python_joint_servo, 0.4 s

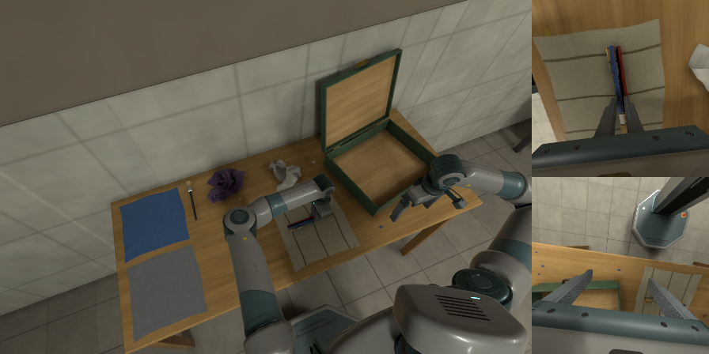R joints 57 72 -39 141 -81 109 -114, 371 -368 249, 0 0 -100, 0 100 0, 128. L joints 78 1 -98 83 80 -81 -6, 557 -112 39, -1 0 -100, 100 0 -1, 18. Torso joints 737. Base. Camera 139 231 1168, 52 -16 -84, -36 -93 -4
right.servo_j([1.003, 1.263, -0.686, 2.462, -1.410, 1.909, -1.989])
right.gripper.move(0.128)
left.servo_j([1.367, 0.018, -1.712, 1.455, 1.388, -1.409, -0.109])
left.gripper.move(0.018)
torso.move(0.737)
base.move(0.000, 0.000, 0.000)

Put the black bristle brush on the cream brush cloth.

right.servo_j([1.005, 1.261, -0.687, 2.462, -1.409, 1.911, -1.987])
left.servo_j([1.420, 0.122, -1.683, 1.534, 1.404, -1.408, -0.023])
